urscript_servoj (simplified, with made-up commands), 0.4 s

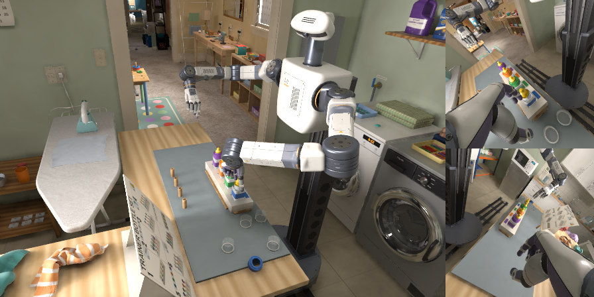R joints 33 71 -29 94 111 -88 -76, 450 -387 227, 0 1 -100, 0 100 1, 16, tips 15 25 124, 15 69 126, 6 43 74, -10 40 66, -22 39 59. L joints 82 55 -95 100 118 -71 -63, 445 203 189, -16 10 -98, 23 97 6, 64, tips 15 -7 125, 23 -86 126, 6 -86 126, -10 -41 66, -21 -39 59. Torso joints 828. Base. Camera 849 1027 866, -32 -80 -50, -94 35 4
right: servoj([0.5800, 1.2416, -0.5008, 1.6392, 1.9356, -1.5305, -1.3250])
right: rq_move(213)
right: set_thumb([0.015, 0.025, 0.124])
right: set_index([0.015, 0.069, 0.126])
right: set_middle([0.006, 0.043, 0.074])
right: set_ring([-0.010, 0.040, 0.066])
right: set_little([-0.022, 0.039, 0.059])
left: servoj([1.4316, 0.9591, -1.6639, 1.7369, 2.0663, -1.2387, -1.1035])
left: rq_move(85)
left: set_thumb([0.015, -0.007, 0.125])
left: set_index([0.023, -0.086, 0.126])
left: set_middle([0.006, -0.086, 0.126])
left: set_ring([-0.010, -0.041, 0.066])
left: set_little([-0.021, -0.039, 0.059])
set_torso([0.828])
set_base([0.000, 0.000, 0.0000])

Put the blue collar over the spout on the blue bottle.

right: servoj([0.5793, 1.2435, -0.5003, 1.6446, 1.9354, -1.5286, -1.3217])
right: rq_move(214)
right: set_index([0.015, 0.068, 0.126])
right: set_little([-0.021, 0.039, 0.058])
left: servoj([1.4574, 1.0424, -1.7068, 1.7587, 2.0654, -1.1573, -0.9984])
left: rq_move(86)
left: set_index([0.023, -0.086, 0.125])
left: set_middle([0.006, -0.087, 0.126])
set_base([0.000, 0.000, 0.0001])
